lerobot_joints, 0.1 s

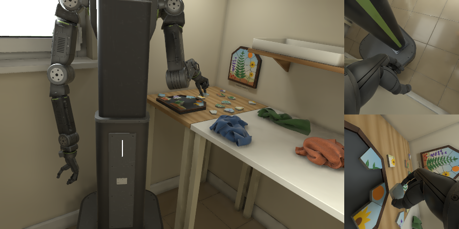R joints -29 3 28 121 -18 -65 10, 253 -469 870, -27 -37 -89, 81 -58 0, 27, tips 13 12 105, 13 65 105, 5 38 53, -9 35 47, -18 35 42. L joints -7 15 -105 26 -21 -13 35, -64 266 530, -8 60 -80, 6 80 60, 40, tips 13 -13 104, 18 -66 105, 3 -66 106, -10 -66 102, -23 -68 92. Torso joints 853. Base. Camera -1234 24 1335, 91 -19 -37, -18 -98 8
{"right_j1.pos": -28.7, "right_j2.pos": 2.8, "right_j3.pos": 27.6, "right_j4.pos": 120.6, "right_j5.pos": -18.3, "right_j6.pos": -64.6, "right_j7.pos": 10.3, "right_grip.pos": 33, "right_thumb_x.pos": 12.9, "right_thumb_y.pos": 12.3, "right_thumb_z.pos": 104.7, "right_index_x.pos": 12.6, "right_index_y.pos": 65.1, "right_index_z.pos": 105.5, "right_middle_x.pos": 5.2, "right_middle_y.pos": 38.2, "right_middle_z.pos": 52.5, "right_ring_x.pos": -8.7, "right_ring_y.pos": 35.4, "right_ring_z.pos": 46.7, "right_little_x.pos": -18.3, "right_little_y.pos": 34.9, "right_little_z.pos": 42.5, "left_j1.pos": -6.5, "left_j2.pos": 15.1, "left_j3.pos": -104.8, "left_j4.pos": 26.4, "left_j5.pos": -21.1, "left_j6.pos": -12.5, "left_j7.pos": 34.9, "left_grip.pos": 50, "left_thumb_x.pos": 12.7, "left_thumb_y.pos": -12.9, "left_thumb_z.pos": 104.4, "left_index_x.pos": 17.6, "left_index_y.pos": -65.5, "left_index_z.pos": 105.2, "left_middle_x.pos": 3.4, "left_middle_y.pos": -65.9, "left_middle_z.pos": 105.8, "left_ring_x.pos": -10.4, "left_ring_y.pos": -66.0, "left_ring_z.pos": 102.2, "left_little_x.pos": -22.9, "left_little_y.pos": -68.1, "left_little_z.pos": 91.8, "t1.pos": 853.2, "forward.pos": 0.0, "left.pos": 0.0, "turn_left.pos": 0.0}

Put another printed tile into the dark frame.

{"right_j1.pos": -28.2, "right_j2.pos": -2.3, "right_j3.pos": 18.9, "right_j4.pos": 121.2, "right_j5.pos": -32.9, "right_j6.pos": -71.9, "right_j7.pos": 24.2, "right_grip.pos": 14, "right_thumb_x.pos": 13.1, "right_thumb_y.pos": 22.1, "right_thumb_z.pos": 103.6, "right_index_x.pos": 13.4, "right_index_y.pos": 55.6, "right_index_z.pos": 104.4, "right_middle_x.pos": 5.2, "right_middle_y.pos": 37.7, "right_middle_z.pos": 52.9, "right_ring_x.pos": -8.4, "right_ring_y.pos": 35.1, "right_ring_z.pos": 46.8, "right_little_x.pos": -17.9, "right_little_y.pos": 34.4, "right_little_z.pos": 42.9, "left_j1.pos": -6.6, "left_j2.pos": 14.9, "left_j3.pos": -104.6, "left_j4.pos": 25.9, "left_j5.pos": -21.3, "left_j6.pos": -12.3, "left_j7.pos": 35.1, "left_grip.pos": 50, "left_thumb_x.pos": 12.8, "left_thumb_y.pos": -13.2, "left_thumb_z.pos": 104.0, "left_index_x.pos": 17.6, "left_index_y.pos": -65.6, "left_index_z.pos": 105.2, "left_middle_x.pos": 3.4, "left_middle_y.pos": -65.9, "left_middle_z.pos": 105.8, "left_ring_x.pos": -10.4, "left_ring_y.pos": -65.9, "left_ring_z.pos": 102.2, "left_little_x.pos": -22.6, "left_little_y.pos": -67.3, "left_little_z.pos": 92.1, "t1.pos": 853.5, "forward.pos": 0.0, "left.pos": 0.0, "turn_left.pos": 0.0}
